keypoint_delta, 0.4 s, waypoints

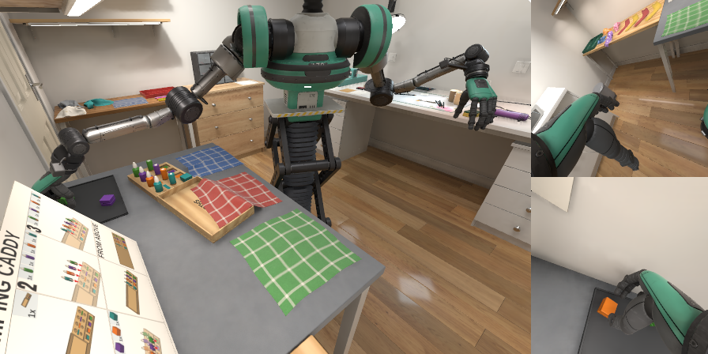R -601 446 556, 1 100 2, -94 1 -34, 37, tips 15 21 124, 23 73 125, 6 73 126, -10 40 66, -21 39 59. L 687 290 833, 0 100 0, 17 0 99, 96, tips 15 12 123, 21 -106 124, 4 -106 125, -13 -107 122, -28 -104 102. Base. Camera 512, -1 52 85, 100 2 0

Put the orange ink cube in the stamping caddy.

R499504501509501502490501495t500493500i500507500m500507500r500500500l499500499 L500500500 B500500500
